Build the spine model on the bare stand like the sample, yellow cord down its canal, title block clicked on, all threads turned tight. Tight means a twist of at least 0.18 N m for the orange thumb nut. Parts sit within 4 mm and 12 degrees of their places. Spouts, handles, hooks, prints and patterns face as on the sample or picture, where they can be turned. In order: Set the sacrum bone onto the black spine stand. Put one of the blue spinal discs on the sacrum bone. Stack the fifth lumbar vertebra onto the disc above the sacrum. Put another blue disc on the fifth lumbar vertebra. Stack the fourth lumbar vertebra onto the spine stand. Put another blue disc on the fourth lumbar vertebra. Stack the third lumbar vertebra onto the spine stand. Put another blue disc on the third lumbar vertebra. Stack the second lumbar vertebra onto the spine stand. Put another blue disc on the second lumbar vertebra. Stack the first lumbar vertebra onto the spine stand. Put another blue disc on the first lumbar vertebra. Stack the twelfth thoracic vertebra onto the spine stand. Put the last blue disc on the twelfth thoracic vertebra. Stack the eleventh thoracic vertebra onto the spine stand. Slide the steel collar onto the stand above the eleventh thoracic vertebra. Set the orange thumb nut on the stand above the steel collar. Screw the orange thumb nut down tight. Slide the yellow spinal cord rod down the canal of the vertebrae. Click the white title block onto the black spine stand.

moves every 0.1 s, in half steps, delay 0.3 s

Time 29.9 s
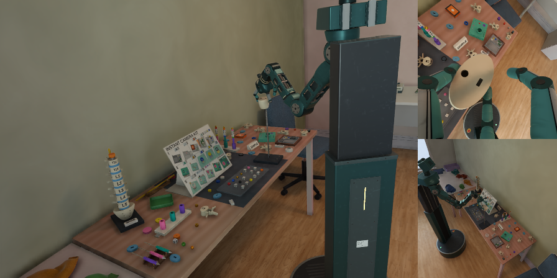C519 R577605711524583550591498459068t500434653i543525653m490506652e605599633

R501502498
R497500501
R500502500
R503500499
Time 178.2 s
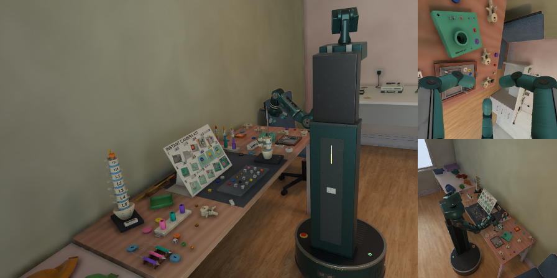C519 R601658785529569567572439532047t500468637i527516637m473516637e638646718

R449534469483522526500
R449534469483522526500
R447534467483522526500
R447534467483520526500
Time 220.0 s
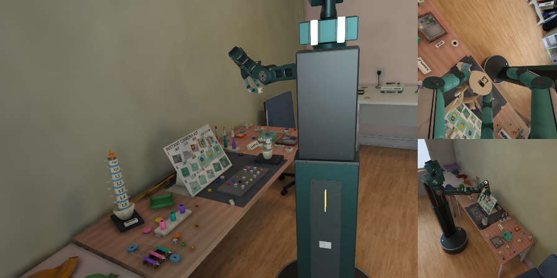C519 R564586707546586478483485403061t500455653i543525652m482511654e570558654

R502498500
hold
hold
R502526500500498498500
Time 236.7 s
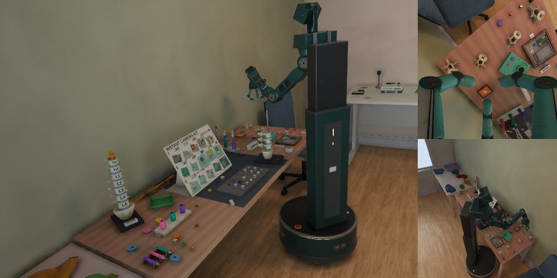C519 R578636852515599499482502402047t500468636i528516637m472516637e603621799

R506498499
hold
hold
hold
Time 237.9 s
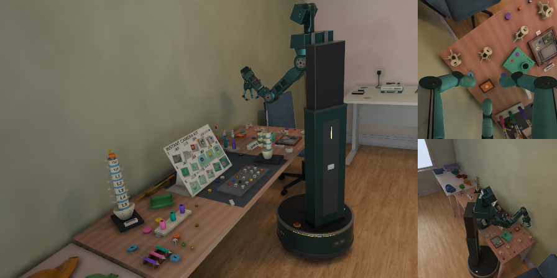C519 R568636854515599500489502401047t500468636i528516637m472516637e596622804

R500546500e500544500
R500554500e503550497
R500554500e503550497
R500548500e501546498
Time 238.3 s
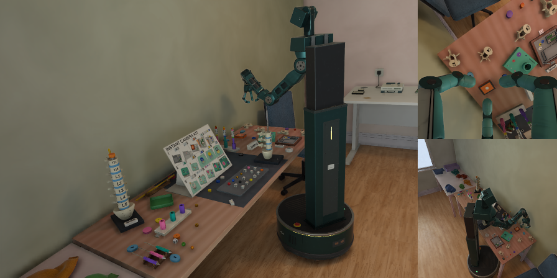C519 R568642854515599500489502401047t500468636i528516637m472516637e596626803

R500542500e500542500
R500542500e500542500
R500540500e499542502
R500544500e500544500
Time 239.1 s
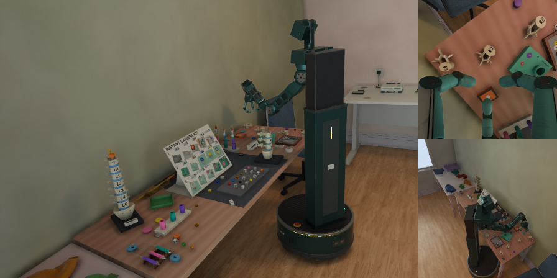C519 R568661854515599500489502401047t500468636i528516637m472516637e597645803

R500544500e500544500
R500542500e500542500
R500534500e497538503
R500522500e496530505
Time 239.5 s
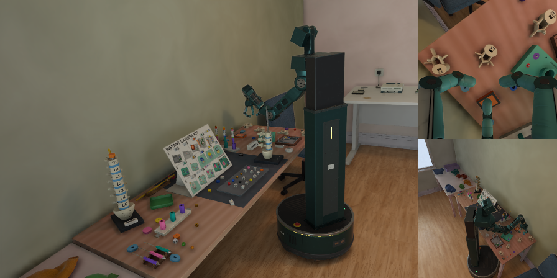C519 R568671854515599500489502401047t500468636i528516637m472516637e597654803

hold
hold
hold
hold
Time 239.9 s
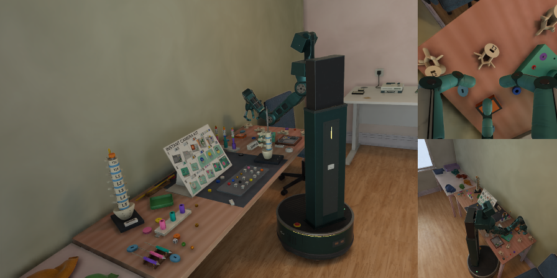C519 R568677854515599500489502401047t500468636i528516637m472516637e596662803

hold
R476520514501512506500t500497503i503502504m497502504
R450538527501524511500t500494508i505503508m494503508
R437546534501532514500
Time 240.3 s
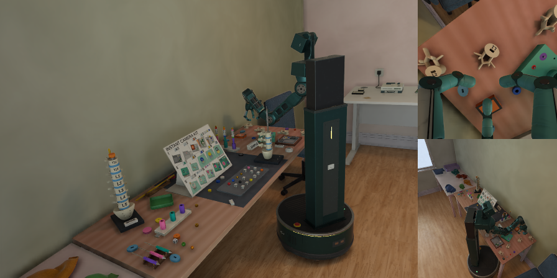C519 R568676854515599500489502401047t500468636i528516637m472516637e596662804

R435546532503532515500
R439546530504532514500t500499501
R446542526503528513500
R466524516502518510500
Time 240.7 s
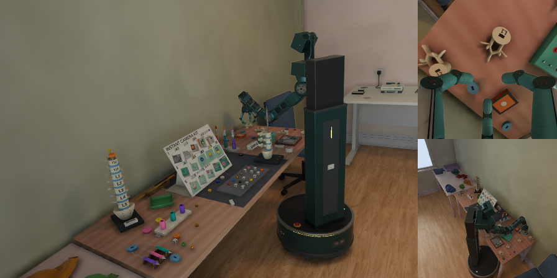C519 R558684859508600499472501404059t500462644i533519644m467519644e594659805

hold
R497500500
hold
hold
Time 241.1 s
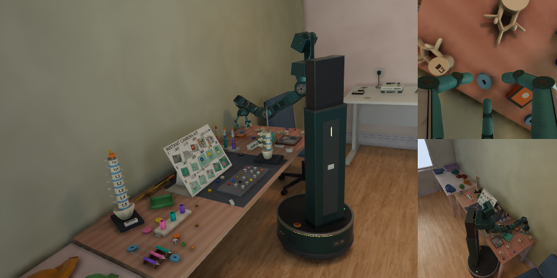C519 R549691863501600499457500409060t500462644i533519644m467519645e590653808

hold
hold
hold
R501502498
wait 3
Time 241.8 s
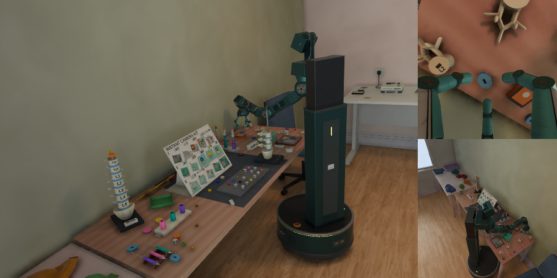C519 R549691864500600500457500410060t500462644i533519644m467519645e590653808

R497510495500498500500
R492520488500496500500
R492530488500496500500
R495532493
R498532499
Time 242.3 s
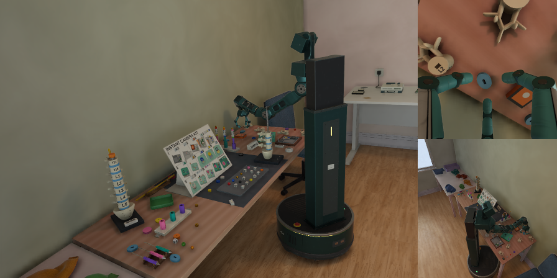C519 R548691863500600500458500409060t500462644i533519644m467519645e590653807

R500530500
R500524500
R500518500
R500510500
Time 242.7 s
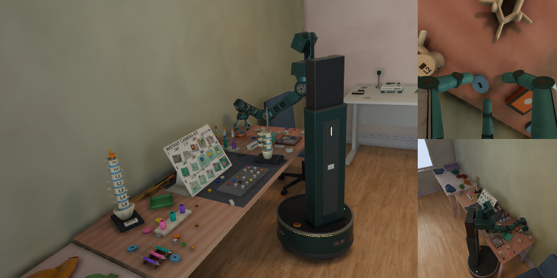C519 R547698861500600500459500409060t500462644i533519644m467519645e590655805

hold
hold
hold
R500504500t500504495i496498493m504497493
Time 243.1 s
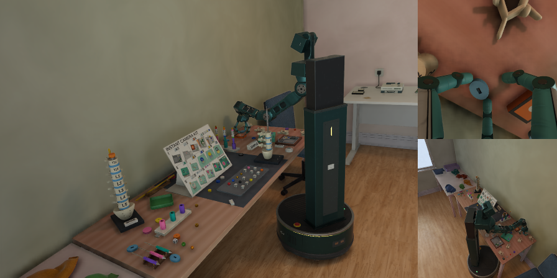C519 R547702861500600500459500409060t500462644i533519644m467519645e591656805

R500508500t500506492
Rt500504494i496498494m504498494
R500502500t500502499i500500501m501500500
Rt500499505i497499500m504498500
Rt500502504i494497499m507496499
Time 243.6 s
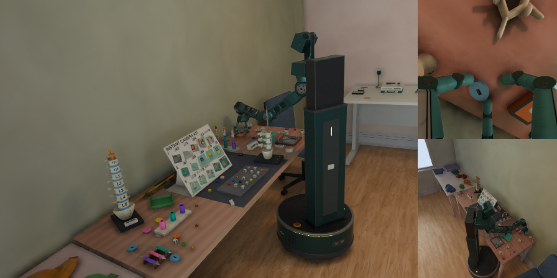C519 R547703861500600500459500409052t500466640i529517639m470517640e591657805

Rt500505502i492495497m509495497
Rt500506499
Rt500509493i494497495m510494493
Ri497498496
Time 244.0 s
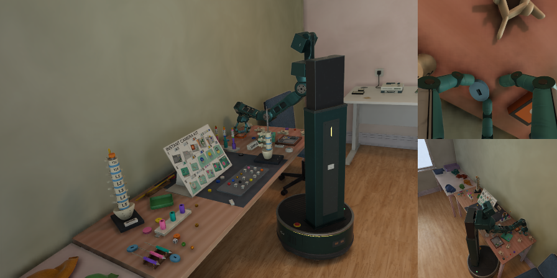C519 R547703861500600500459500409049t500465642i526515638m471517639e591657805

Rt500507494i499500498m509495494
Rt500505496i502501500m508495495
R500498500t500504498i503502501m507496496
R500486500t500503499i503502502m506496497
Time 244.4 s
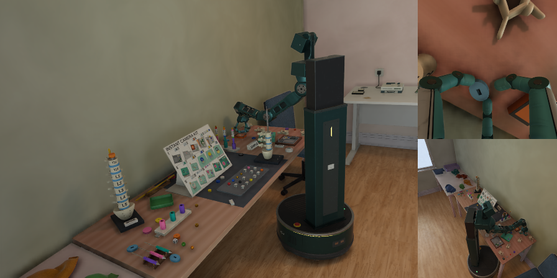C519 R547703861500600500459500409043t500466640i519511633m471517638e591657805

R500474500i503502502
R500478500t500503499
hold
hold
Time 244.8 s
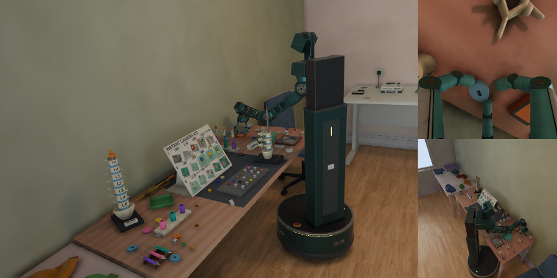C519 R547702861500600500459500409045t500466638i521512634m471517638e591657805

Rt500504499
Ri497499501
Ri502501502
hold
Ri503502502
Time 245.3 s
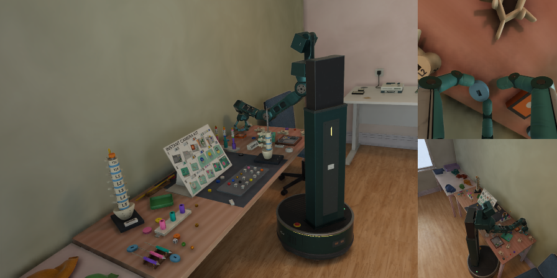C519 R547699861500600500459500409047t500466638i523513635m471517638e591656805

Ri502501502
hold
Ri502501502
hold
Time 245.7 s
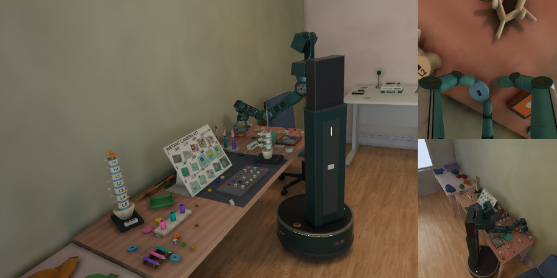C519 R547699861500600500459500409048t500466639i525514638m471517638e591656805

hold
hold
R500478500500498500500
R498456499
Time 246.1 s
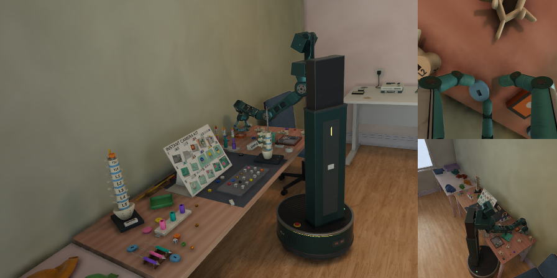C519 R547699861500600500459500409049t500466639i527515640m471517638e591656805

R495430493502492501500
R490412484504484501500
R485400475506476502500
R482398468507470503500
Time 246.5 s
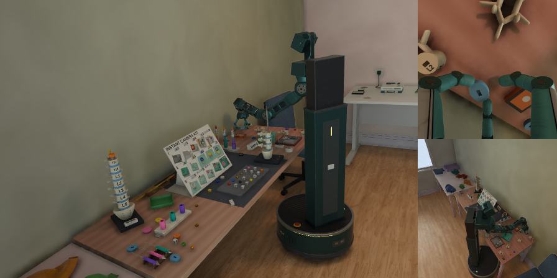C519 R547694861500600500460500408049t500466639i527516640m471517638e590655806

R484398466509468505500
R482396465510468503500
R482396465510468503500
R482400465509468505500
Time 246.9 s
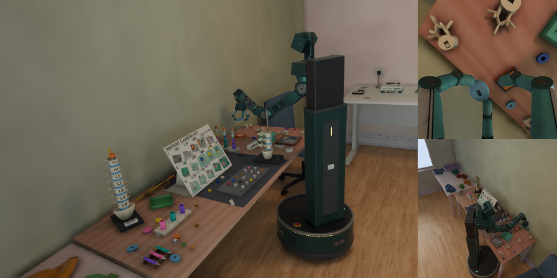C519 R544673856497600505477504403049t500466639i527516640m471517638e587653804

R487408469509472505500
R490422474507476503500
R494454485503486503500
R497484495
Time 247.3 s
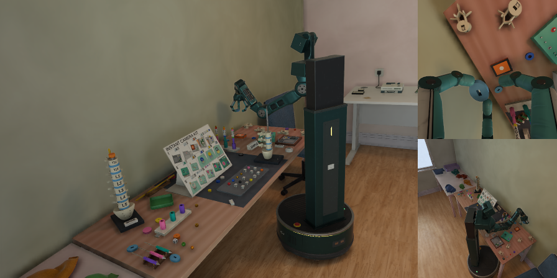C519 R540652849492599511500511401049t500466639i527516640m471517638e582648802

hold
R499502502500500500500
R500498500
R500490500e500490500
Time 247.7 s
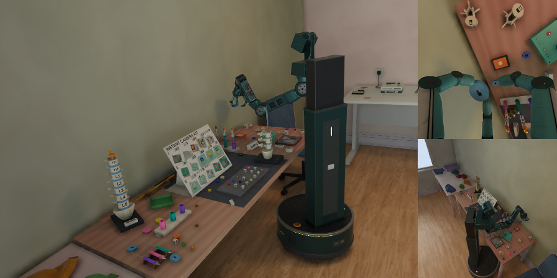C519 R539644846489599513508514401049t500466639i527516640m471517638e579644802

R500474500e500474500
R500458500e500458500
R503450500e499450502
R503450500e499452502
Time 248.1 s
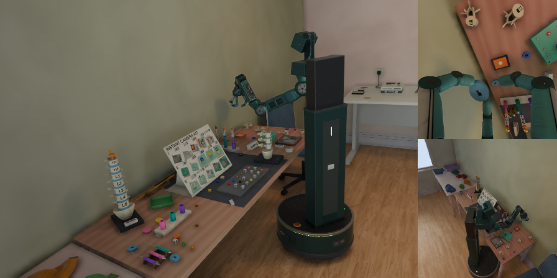C519 R539643846489599513508514401049t500466639i527516640m471517638e579643802

R500460500e500460500
R499478502e501474498
hold
R500500500
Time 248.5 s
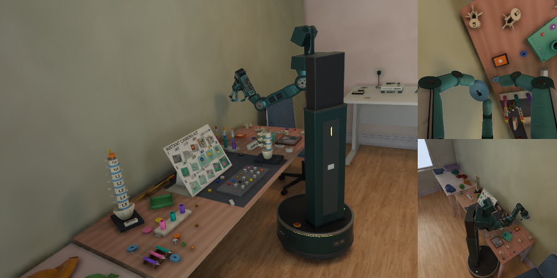C519 R539634846489599513508514401049t500466639i527516640m471517638e579634802

hold
hold
hold
B498500499
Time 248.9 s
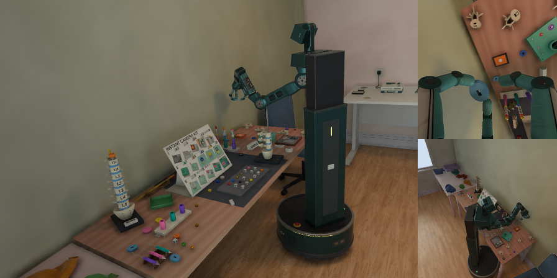C519 R539631846489599513508514401049t500466639i527516640m471517638e579631802

B493500498
B486500497
B478500499
B470500501
B464499501
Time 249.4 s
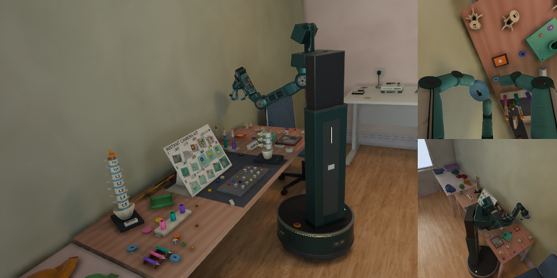C519 R540631847489599513507514401049t500466639i527516640m471517638e580631802

B458499500
B452499497
B446499494
B442499492
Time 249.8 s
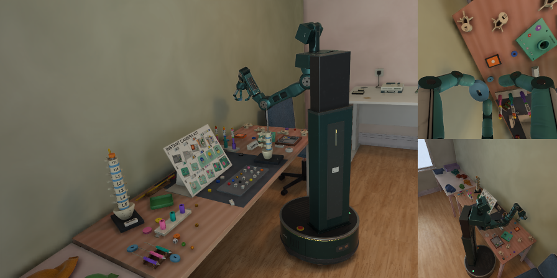C519 R547631837490599513504514401049t500466639i527516640m471517638e585630793

B437499489
B433499487
B430499485
B428499483
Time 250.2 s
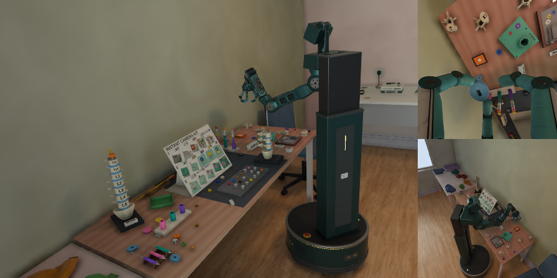C519 R557631818490599514501514401049t500466639i527516640m471517638e593630774

B425500480
B425500479
R503500499 B424500479
R502500501 B425500480
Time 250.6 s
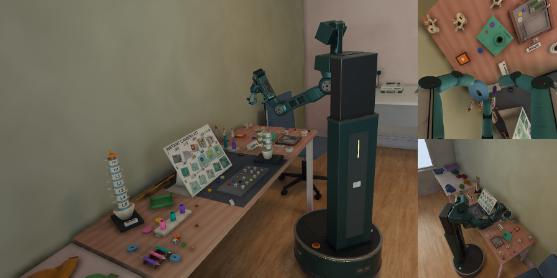C519 R568631797491599514498514401049t500466639i527516640m471517638e603631749

B425500479
B427501480
B429501480
B433501482
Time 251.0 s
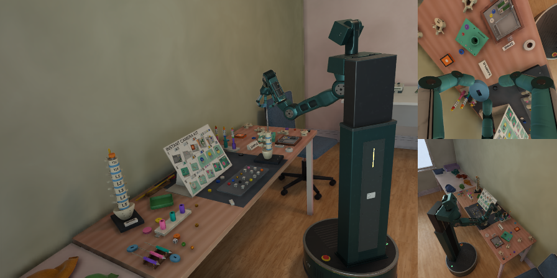C519 R583631769491599515492514401049t500466639i527516640m471517638e614631722

R497500501 B436500485
B440500485
B445500485
B451500486
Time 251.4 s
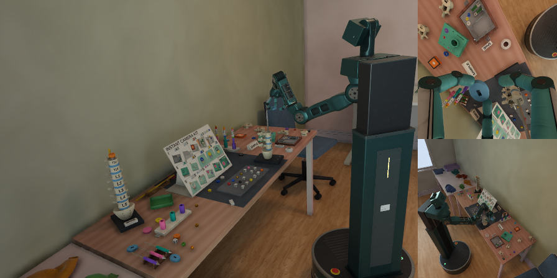C519 R593631748492599515487514402049t500466639i527516640m471517638e623631696

B457500488
B464500490
B470500491
B477500494
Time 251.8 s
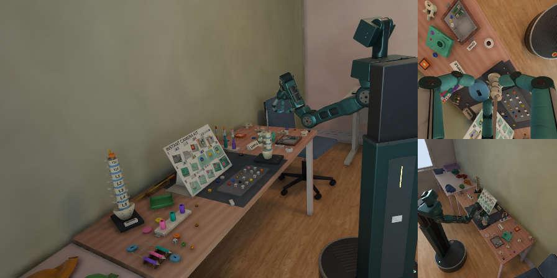C519 R601630726493599516483514402049t500466639i527516640m471517638e628630675

B484500495
B492500498
hold
hold
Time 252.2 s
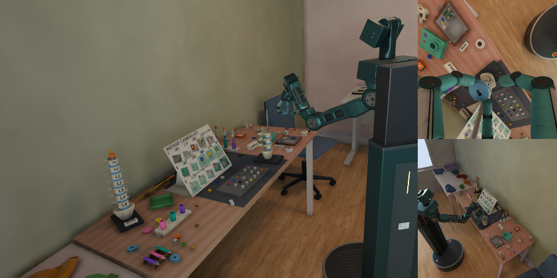C519 R605630716493599516481514403049t500466639i527516640m471517638e631630663

hold
hold
hold
hold
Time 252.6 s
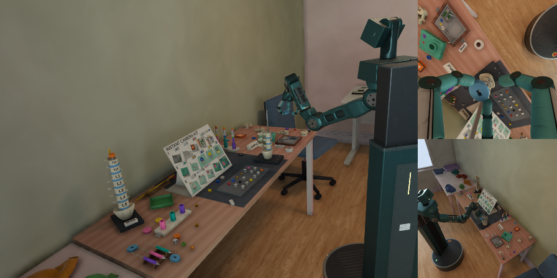C519 R606631716493599516480514403049t500466639i527516640m471517638e632630662

hold
hold
R478472500496492498500
R458444497494486498500
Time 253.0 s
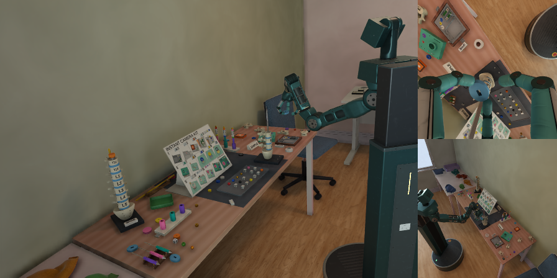C519 R606631715493599516481514403049t500466639i527516640m471517638e632630662

R441424495493480497500
R438424493493478497500
R433426493493476497500
R429436493491474496500
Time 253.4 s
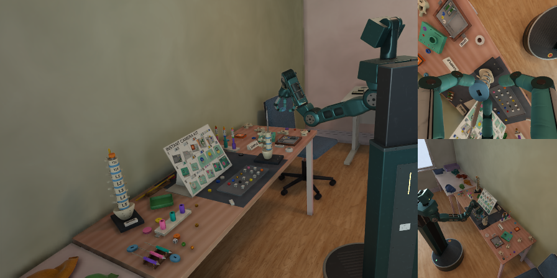C519 R600623715494599512487512401049t500466639i527516640m471517638e629624663

R424460494491472496500
R420486494490472498500
R423502493490474498500
R435508494492478499500
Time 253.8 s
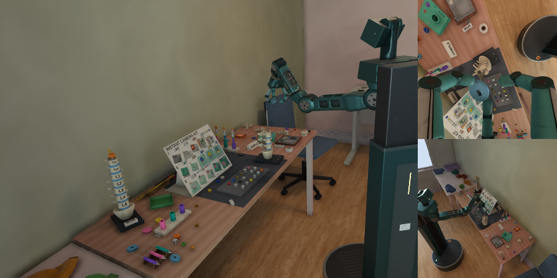C519 R586609713496600505505505400049t500466639i527516640m471517638e622605664

R461506494496486500500
hold
R499500502
hold
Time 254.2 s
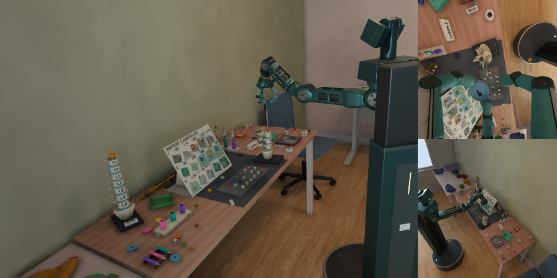C519 R571609712498600497523498403049t500466639i527516640m471517638e618590662

hold
hold
hold
R520502500
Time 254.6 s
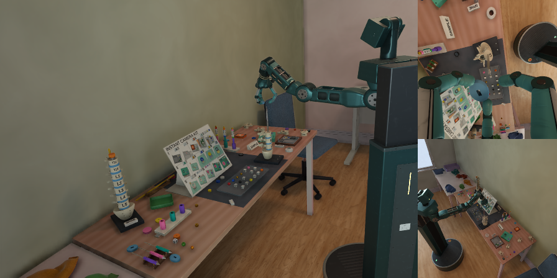C519 R571610712497600497524498403049t500466639i527516640m471517638e618589661

R538508499499500502500
R539514499
R526516500
R513514501
R503510499498502499500
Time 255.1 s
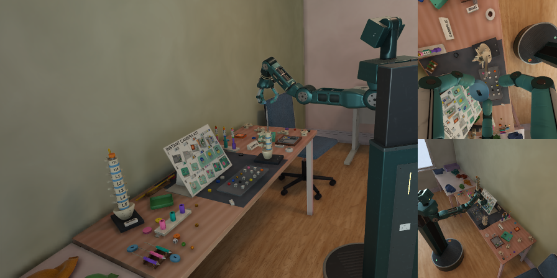C519 R574610712497600497523498403049t500466639i527516640m471517638e619594662

R500510500
R500510500
R500510500
R500508500
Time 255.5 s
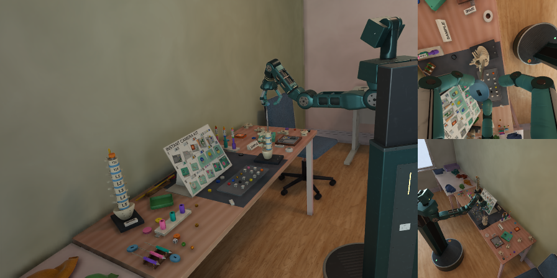C519 R578613712496600497523498403049t500466639i527516640m471517638e621599663

R500506500
R500506500
hold
hold
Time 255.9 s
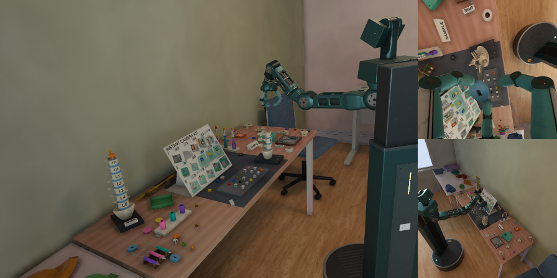C519 R578615712496600496523497403049t500466639i527516640m471517638e621600663

hold
R500510500
R501522498
R500524500
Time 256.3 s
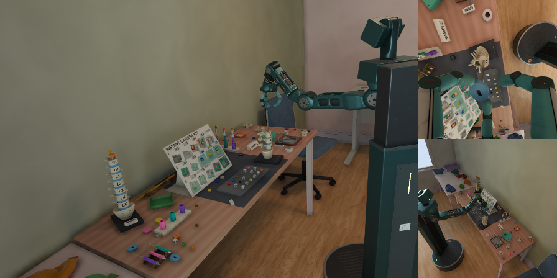C519 R578616712496600496523497403049t500466639i527516640m471517638e621601663

R499518502
R502510501
R503506499
R500502500
